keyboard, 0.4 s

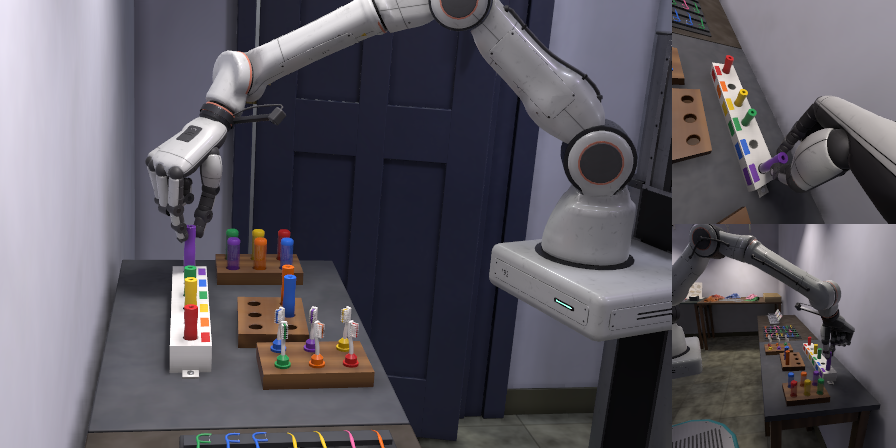R -231 466 1525, 0 100 -1, -66 0 -76, 6, tips 21 45 177, 23 81 179, 9 64 89, -15 61 80, -31 59 72. Base. Camera 588, 2 28 96, 100 -6 0

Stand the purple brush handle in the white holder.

> f8 x6 thumb 2 -2 1 index 0 2 1
